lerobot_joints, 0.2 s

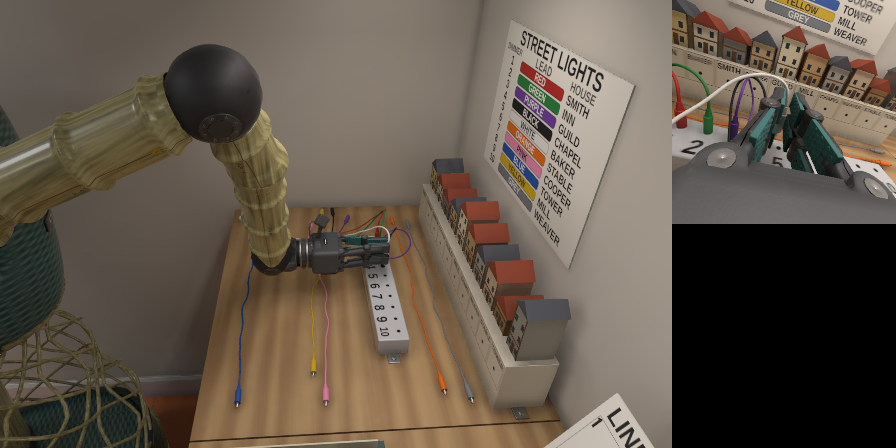R joints 119 16 23 116 11 90 152, 841 -189 102, 97 -24 0, -24 -97 0, 9. Torso joints 557. Base. Camera 483 -939 718, 27 79 -55, 95 -32 1
{"j1.pos": 119.4, "j2.pos": 15.7, "j3.pos": 22.8, "j4.pos": 116.5, "j5.pos": 10.8, "j6.pos": 89.9, "j7.pos": 152.1, "grip.pos": 8, "t1.pos": 557.5, "forward.pos": 0.0, "left.pos": 0.0, "turn_left.pos": 0.0}

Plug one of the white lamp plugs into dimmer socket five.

{"j1.pos": 119.4, "j2.pos": 15.7, "j3.pos": 22.8, "j4.pos": 116.5, "j5.pos": 10.9, "j6.pos": 89.9, "j7.pos": 152.1, "grip.pos": 0, "t1.pos": 557.5, "forward.pos": 0.0, "left.pos": 0.0, "turn_left.pos": 0.0}
